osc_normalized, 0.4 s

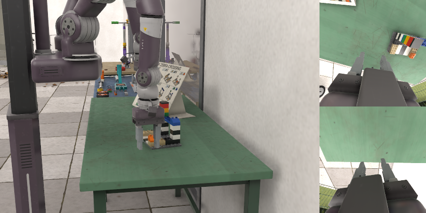R 236 -401 99, -1 1 -100, 100 2 -1, 48. L 367 114 200, 0 -1 -100, 2 -100 1, 48. Base. Camera -101 -1500 480, 32 92 -22, 95 -33 0

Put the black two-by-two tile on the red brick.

[0.002, -0.001, -0.001, 0.000, 0.000, 0.000, -0.01, -0.092, 0.200, -0.079, 0.000, 0.000, 0.000, -0.02, 0.000, 0.000, 0.000]
